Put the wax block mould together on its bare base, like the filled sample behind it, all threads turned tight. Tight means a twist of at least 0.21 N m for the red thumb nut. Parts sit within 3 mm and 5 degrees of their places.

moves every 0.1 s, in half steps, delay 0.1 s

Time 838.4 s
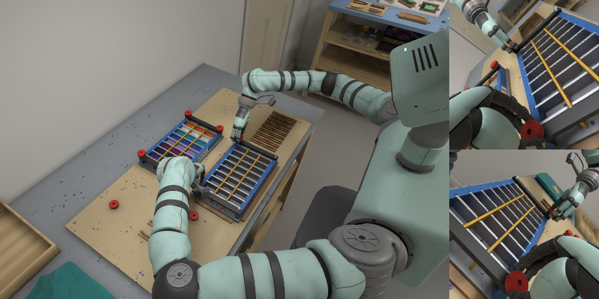C547 R522679432500600500445500417020t511524604i520556605m505556605e604640465 L488679378500600501466501406019t518476604i519442605m504445605e489621285

R500498500500522500500 L504496498500522500500t494475490m501511495
R500498500500520500500t507527489 L504498498500522500500
R502496500502520500500 L502498500500520500500t493475490
R502496500502522500500 L502496500500522500500
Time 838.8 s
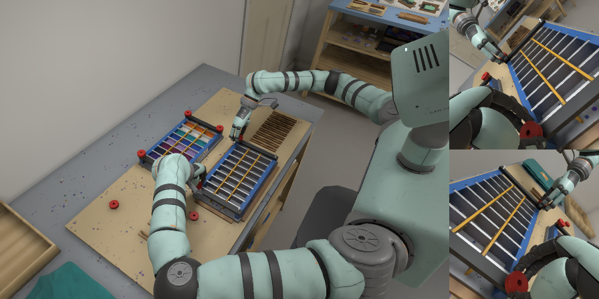C547 R521679432500600501432501426020t510524604i520556605m505556605e606639466 L488679377500600501452501412019t518476604i519443605m504445605e489623287

R502498498500522502500 L502496500498522500500t492475489
R502496498500520502500 L502498500498520502500
R502496500500520500500 L504496498500520502500
R502498500500522500500t509527489i498487496 L504496498500522500500t493475489m501510496
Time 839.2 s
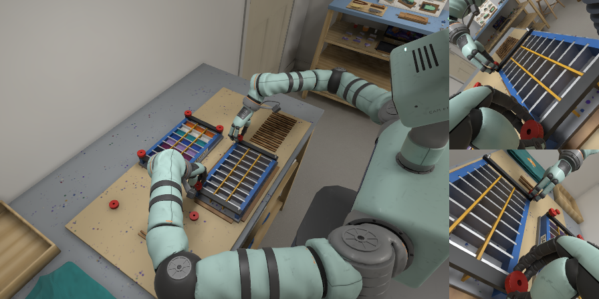C547 R521679432500600500420500440020t510524604i520556605m505556605e609639467 L488679378500600501438500422019t516475604i519443605m504445604e489625290

R502496498500522500500 L504498498500522500500
R502496498500520500500 L504496498500522500500t492476490i500513496
R502498500500520500500 L504496498500522500500
R502496498500522500500 L504498498500522500500
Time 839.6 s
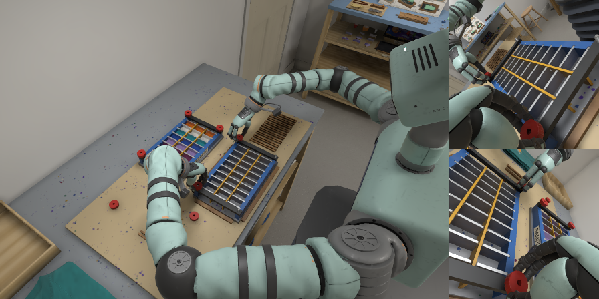C547 R521679432500600500413500451020t510524604i521556605m505556605e610638468 L487679378500600501427501431019t515476604i520443605m504445604e489626293

R502496498500520500500 L504498498500520500500e500498522
R502496498500512502500t510527489m500487495 L504496498500514502500
Lt492475489
R502496496500502500500
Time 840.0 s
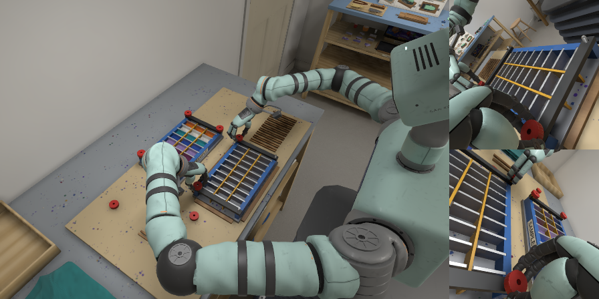C547 R521679432500600500409500459019t510524604i521556605m505555605e611637468 L487679378500600501421500438019t515476604i521443605m504446604e489625296

hold
Rt512528489
Rt509521493i498490497m499491497 Lt497482493i498509497m501508497
Rt503507498i499497499m500497499 Lt497493498i499503499m500503499
Rt500499500i500501500m500501500 Lt500501500i500499500m500499500
Rt500499500i500501500 Li501499500m500498500
Rt501499500i500502500m500501500 Lt499501500i501498500m500498500
Rt501498500i500502500m500502500 Lt499501500i500497500m500498500
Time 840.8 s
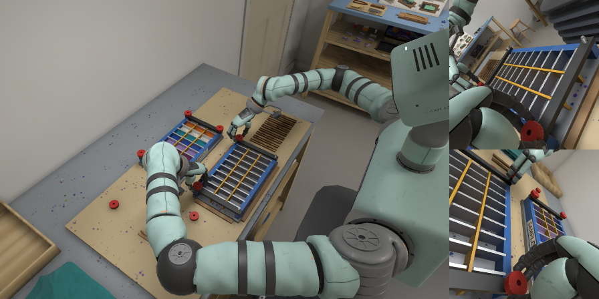C547 R521679432500600500408500460024t509521604i521558605m505557605e611637468 L488679378500600501421500439024t516479604i521441605m504443605e489625296

Rt502495500i500505500m500505500 Lt499505500i500496500m500496500
Rt503495500i499504500m500505499 Lt498505500i499498500m501495500
Rt503497500i499502500m500503500 Lt498504500m501497500
Lt498501500
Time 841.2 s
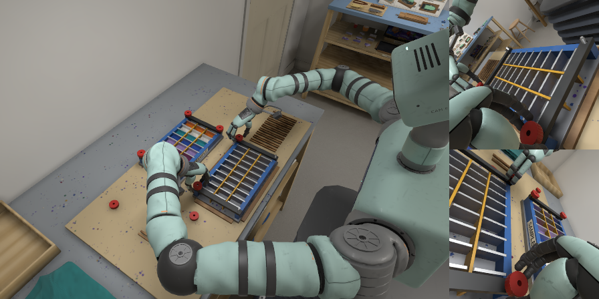C547 R521679431500600500408500460033t512516604i520562605m505562605e611637468 L488679378500600501421500439032t514483604i520438605m504438605e489625296

R502498500500494500500 L502498498500494500500m501500500
R502498500500466500500t500501500m500499500e488512495 L502498498500464500500
R502498498500436500500 L502498498500434500500
R502498498500422500500 L500496498500422500500
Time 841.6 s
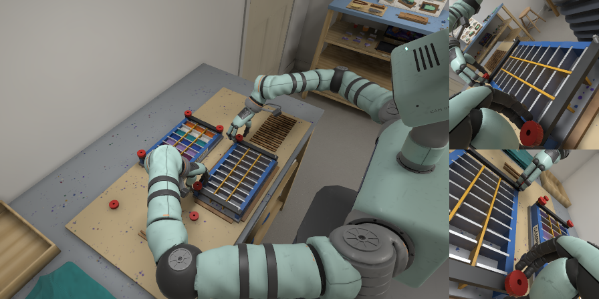C547 R522679432500600500422500438032t512517604i520562605m505562605e609639467 L488679378499600500440500420032t513483604i520438605m505438605e489624290

R502496498500418500500 L500496498502420500500
R502496498502418500500 L502498498502418500500
R500496498500424500500 L502496500502424498500
R500496498500452500500 L502494500502454498500
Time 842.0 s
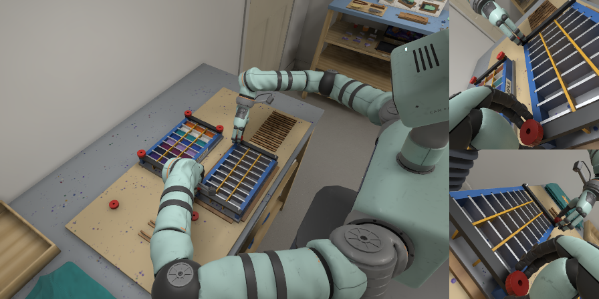C547 R521679432500600500472500404032t512517604i520562605m505562605e597639463 L488679378500600500496500400032t513483604i520438605m505438605e490616283

L504496500502484500500
hold
hold
R504498500t500502500i500498500m500497500 L502496498498500500500t500497500i500501500m500502500
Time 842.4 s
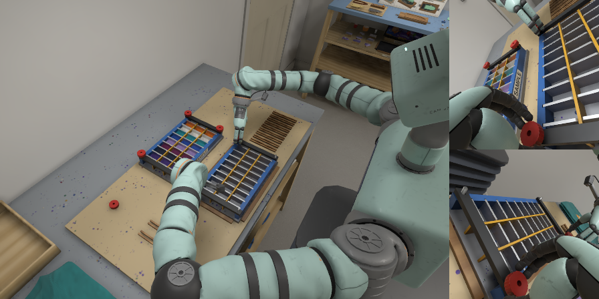C547 R521679431500600500479500402032t512517604i520562605m505562605e596639462 L488679378500600501503501400032t513483604i520438605m505438605e490615283

R504498502t500504500i500496500m500495500 L502498496t500495500i500504500m500504500
Rt500504500i500496500m500495500 L502498496498500500500
Rt500504500i500496500m500495500 Lt500496500i500504500m500504500
Rt500503500i500496500m500500499 Lt500496500i500499500m500499500
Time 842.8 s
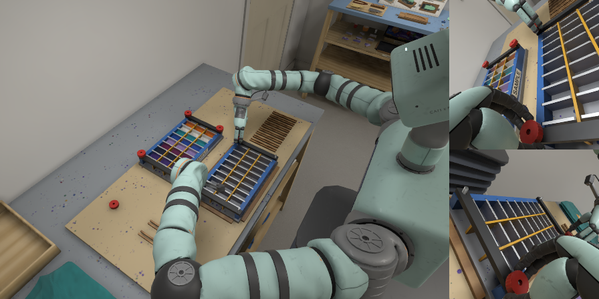C547 R521679432500600500479500402024t513521604i520558605m505558606e596639462 L488679377500600500503500400024t513478604i520441605m505442605e490615283

Rt500503500i500501500 Lt500496500m500499500
Rt501504499i499498499m500495498 Lt500496499i499503500m500503499
Rt501514496i499493498m500490497 Lt501486495i499509498m500509497
Rt502518494i499490497m500488496 Lt502476491i498514497m499513496
Rt502518494 L502496500500502500500t503475489i499514496m499513495
R502496498500508500500t502518494i498490497 L504496500500508500500t503475490m499513495
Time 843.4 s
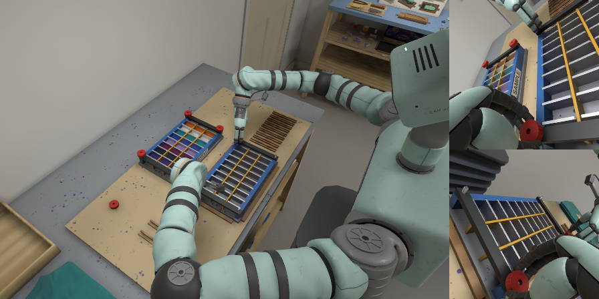C547 R521679432500600500478500402020t513524604i520556605m505557605e596639462 L488679377500600500503500400020t513475604i520442605m505443605e490615283

R502496498500516500500t502519494m499489497 L502496500500516500500i498514496e499500508
R502496500500518500500 L502496500500520500500t503475490
R502496500500520500500t503522492i498490497m500488495 L502496500500520500500
R502496500500520500500t504524491i498488497m500486495 L502496500500520500500
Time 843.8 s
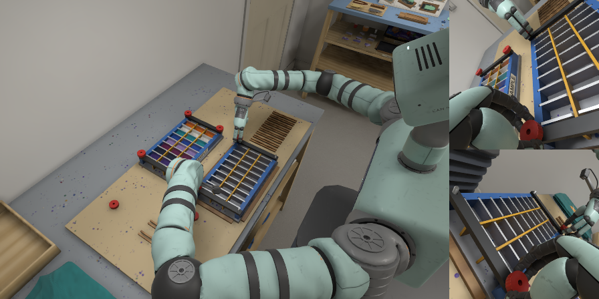C547 R522679432500600500464501407020t511524604i520556605m505557605e599639463 L488679377500600500487500401020t514475604i520442605m504444604e490616284

R502496500500520500500t505525490m500485494 L502498500500520500500
R502496500500520500500 L504496500500518500500
R502496500500520500500t507525490 L504496500500518502500
R502496500500520500500 L504498498500520500500t498474489m501510496
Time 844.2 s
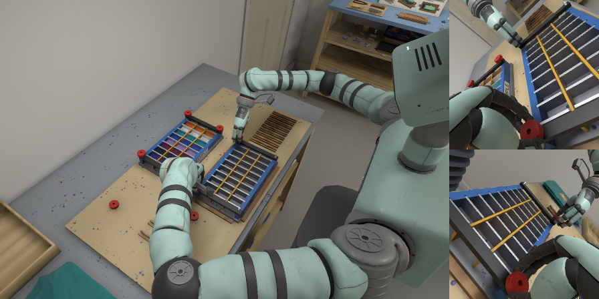C547 R522679431501600500451501413020t509524604i520555605m506557606e602639464 L488679377500600500473500404019t517475604i519442605m504445604e490618285

R500496500500520502500 L504496498500520500500
R500496500502522502500 L504496498500520500500
R502496500502522500500t510526490i498488496 L504496500500520500500
R502496500500520500500 L504496498500520500500t495475490
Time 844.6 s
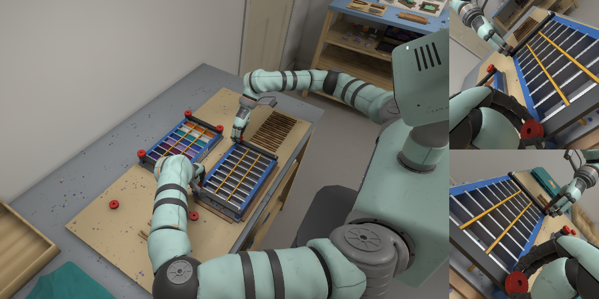C547 R522679432500600501440501420020t508524604i521555605m507557606e605639466 L487679377500600500461500408019t518475604i519442605m504445604e489620286

R502496500500520500500 L506496498500522500500
R504496500500522500500 L506496498500522500500
R504496500500522500500t512526489 L506496498500522500500t492476489
R502496500500520500500 L506498498500522500500
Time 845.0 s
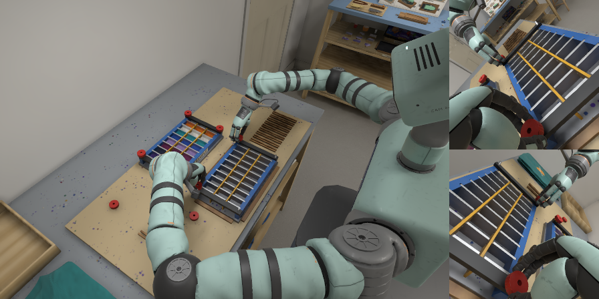C547 R522679432501600500428501430020t508524604i521555605m507557606e607638467 L487679378500600501448501415018t520474604i519442605m504445604e489622288

R502496500500520500500 L506498498500522502500t490476489
R504496498502522502500 L506496498498522502500
R504496498502522502500t513526489 L506496498498522500500t488476489
R504496496500520500500 L506496498500520500500
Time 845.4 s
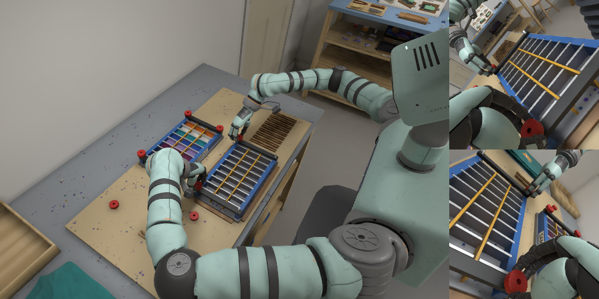C547 R521679432500600501418500443019t508524604i522556605m506556605e609637467 L487679378500600500434500425019t519475604i519442605m504446604e489624291

R504496496500520500500 L506496496500520500500
R504496496500520500500t515526489i496487495m498486494 L506498496500522500500t487475489i500515495
R504496496500520500500 L506498498500522500500
R504496496500522500500 L506496496498522500500
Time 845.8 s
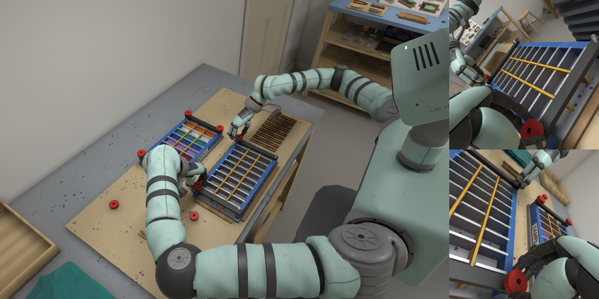C547 R521679432500600500411500454019t509524604i521556605m505555605e611636468 L487679378500600501425501434019t518475604i520442605m504446604e489625294

R504496496500520500500 L506496496498522502500t487475489i499513496
R504496496500512500500
L502496500500506500500
Li498509497m501513495
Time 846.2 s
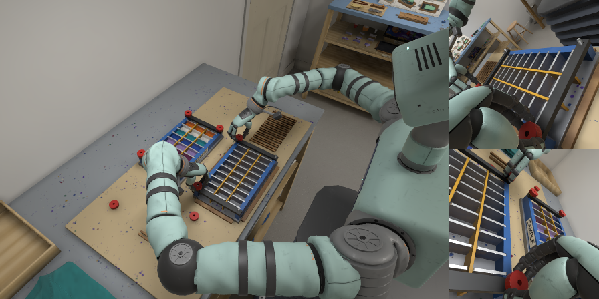C547 R522679432500600500407500462019t515524604i520556605m504556605e611636468 L488679377500600500419501441018t515475604i521445604m504443605e489626296

hold
Rt506520493i498490497m500490496 Lt495481493i499507498m501510496
Rt502507498i499496499m500496499 Lt497494498i500502499m500504499
Rt500499500i500501500m500501500 Lt499500500i500499500m499500500
Rt500499500i500501500m500501500 Lt498501500i500499500m499498500
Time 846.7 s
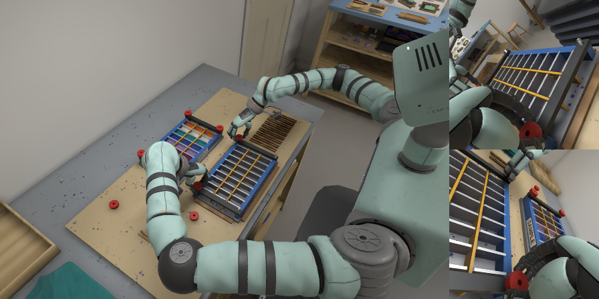C547 R522679431500600500407500462022t514523604i520557605m504557606e611636468 L488679377501600500419501441021t518476604i521444604m505443605e489626297

Rt501499500i500502500m500501500 Lt498501500i500498500m500497500
Rt501498500i500502500m500502500 Lt498502500i500498500m500497500
Rt501494500i500505500m500504500 Lt498503500i500496500m500497500
Rt499495500i500505500m501504499 Lt498503499i500498500m500499500
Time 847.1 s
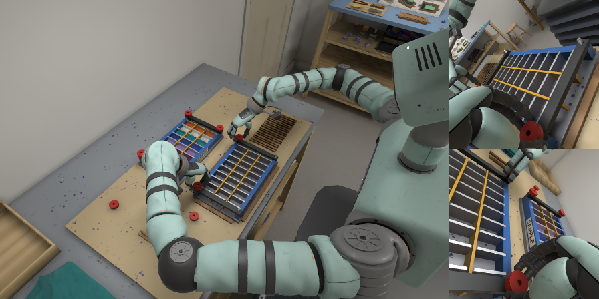C547 R522679432500600500407500463028t515520604i520560605m504560606e611636468 L488679378500600500419500442027t516479604i521441605m504439605e489626297

Ri500503500 Li499500500
Rt498499500i500499500 Lt499503500i499500500
Lt498502501m501500500
Li500499501
Rm500499500 Li500498501
Lt499500500m500499500
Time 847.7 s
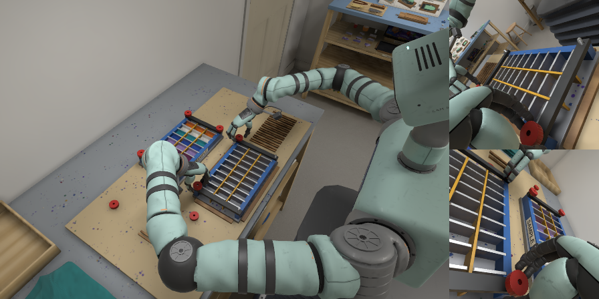C547 R522679432500600500407500463033t513516604i520561605m505562605e611636468 L488679378500600500419500442032t513483605i521439605m505439605e489626297

hold
R502496498500494500500
R502496498500464500500
R502498498502432500500e473518490
R500498500500418500500 Le498496504
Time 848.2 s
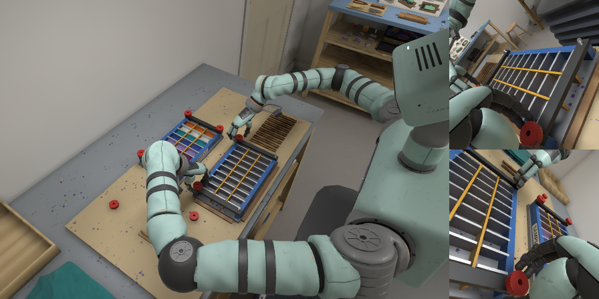C547 R522679432500600501421501439033t513516604i520561605m505561605e609638467 L488679378500600500419500442032t513483605i521438605m505438605e489626297

R500498500500416498500
R500496498500416500500
R502496496500422500500
R502496496500452500500
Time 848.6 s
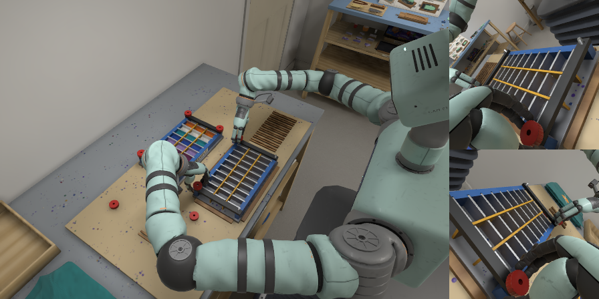C547 R522679432500600501472501404032t513516604i520561605m505561605e598639463 L488679378500600500419500442032t513483605i521438605m505438605e488625297

R502496498500484500500
hold
hold
R502496500500500500500t500502500i500498500m500498500
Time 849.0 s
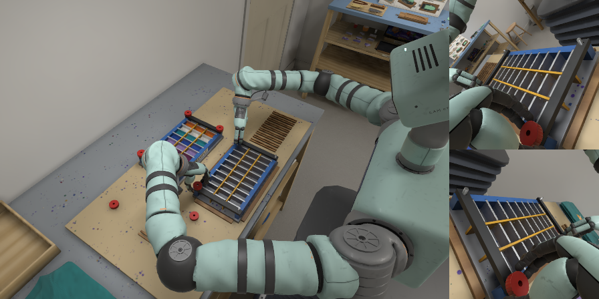C547 R522679432500600500479500402032t513516604i520561605m505561605e596639462 L488679378500600500419500442032t513483605i521438605m505438605e488625297

Rt500505500i500496500m500496500
Ri500496500m500496500
Rt500504500i500496500m500496500
R502498500t500504500i500496500m500498500
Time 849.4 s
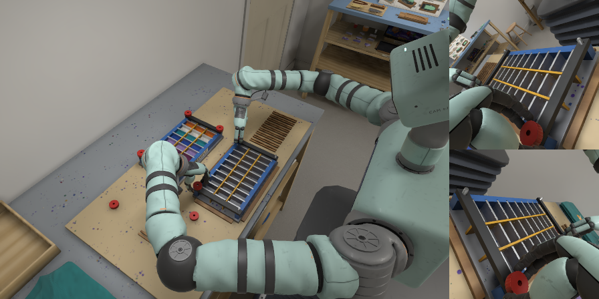C547 R522679432500600500479500402024t513521604i520557605m505558605e596639462 L488679378500600500419500442032t513483605i521438605m505438605e488625297

Rt499500500i499500500m501500500
Rt501510498i499496499m500495498
Rt502520493i498491497m500490496
Rt503526490i498486496m499486495
Rm499487495
R502496498500508500500i498486496m499486495
R502496498500516500500t503525490
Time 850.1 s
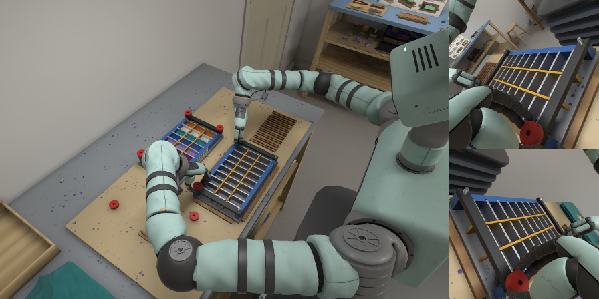C547 R522679432500600500478500402020t512524604i520556605m505557605e596639462 L488679378500600500419500442032t513483605i521438605m505438605e488625297

R502496498500520500500
R500496500500520500500
R500496500502520500500
R500496500502520500500
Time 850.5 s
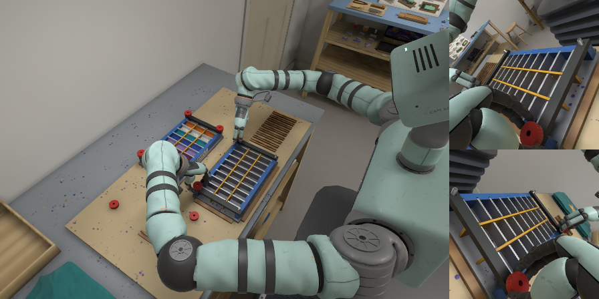C547 R522679432501600500465500406020t510524604i520556605m505557605e599639464 L488679378500600500419500442032t513483605i521438605m505438605e488625297

R500498500500520502500t508525490m500485494
R500496500500522502500
R500496500500522500500
R500498500500520500500
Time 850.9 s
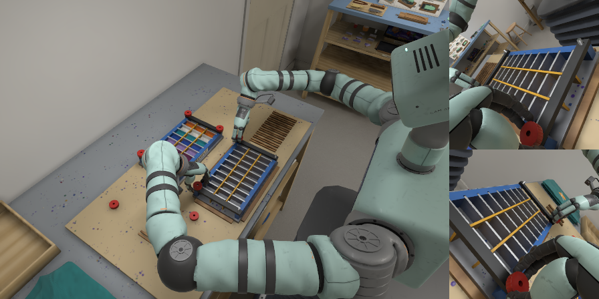C547 R522679431500600500451501413020t511524604i520555605m506557605e603639465 L488679378500600500419500442032t513483605i521438605m505438605e488625297

R500498502500520500500
R500496502500522500500
R500498502500522500500t508526490m499484493
R500498502500520500500
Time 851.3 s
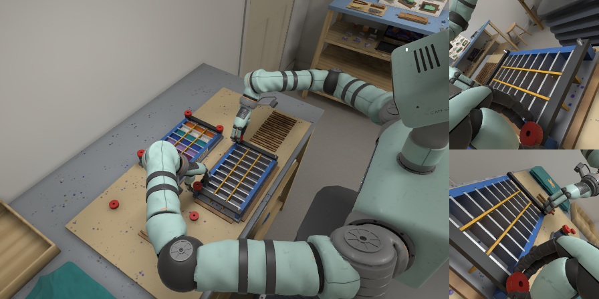C547 R522679431501600500437500422019t510524604i520554605m506557605e605639466 L488679378500600500419500442032t513483605i521438605m505438605e488625297

R500496500502520500500
R500496500502522500500t510526490
R500496502500522500500
R502498502500522500500
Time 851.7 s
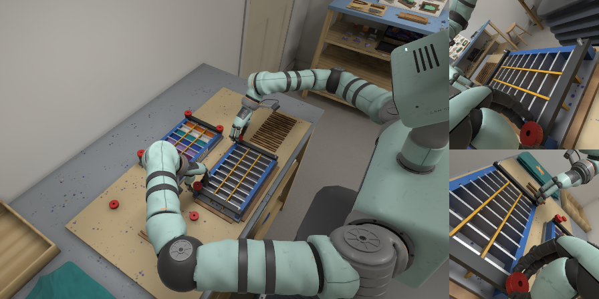C547 R522679431501600501428501431019t509524604i521554605m506557605e607638467 L488679378500600500419500442032t513483605i521438605m505438605e488625297

R502498500500522502500t512526490
R500496500500520502500
R500498502500520500500t514526489
R500498502502522500500
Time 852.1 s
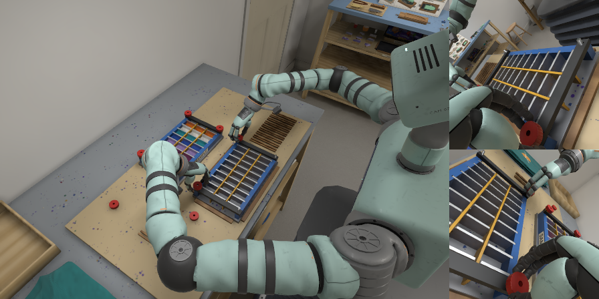C547 R522679431500600500418500442019t508524604i521554605m506557605e609637468 L488679378500600500419500442032t513483605i521438605m505438605e488625297

R502496502502522500500
R502496502500522500500
R500498502500522500500t515526489
R500498502500522500500 L502498500
